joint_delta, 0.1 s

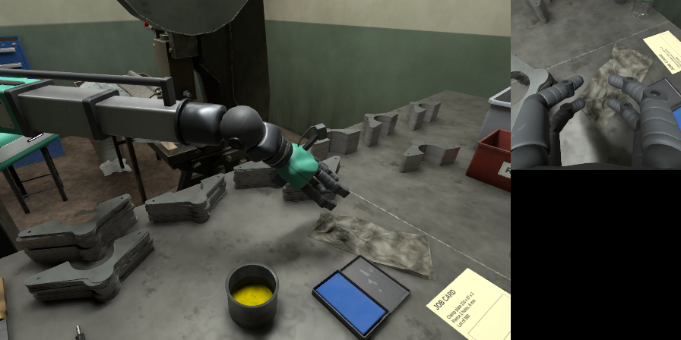R joints 7 144 144 28 -47 52, 988 -30 874, 72 26 -65, 34 -94 -1, 32, tips 18 -24 147, 18 24 147, -18 24 146, -18 -24 147. Torso joints 702. Camera 899 -538 1220, -12 85 -52, 99 14 -1

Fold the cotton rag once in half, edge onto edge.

R500500500498499502501t500500500i500499500m500500501r500500500 T473
